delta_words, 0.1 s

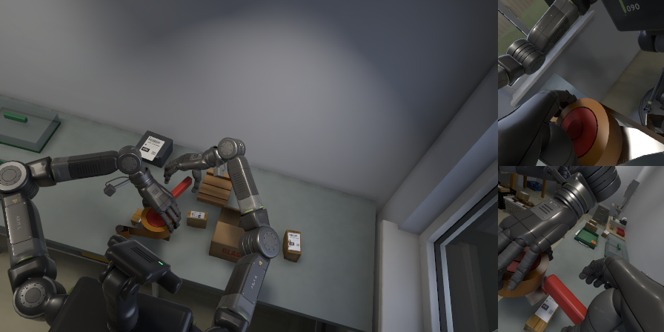R -45 1114 789, -23 95 -21, -97 -19 18, 77, tips 15 1 125, 21 93 125, 4 93 125, -12 94 121, -27 94 108. L -104 1143 668, 6 100 -4, -83 7 56, 96, tips 1 17 119, 22 -108 121, 3 -107 123, -16 -98 121, -33 -87 110. Base. Camera 1387, 13 77 62, 99 -16 0

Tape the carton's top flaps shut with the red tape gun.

R right 0 tipaway 0 open 1t500500500i500499500m500499500l500502500 L up 1 away 1 tipaway 0 close 2t500464507i499514503m500512501r502516501l500499500 B470481505
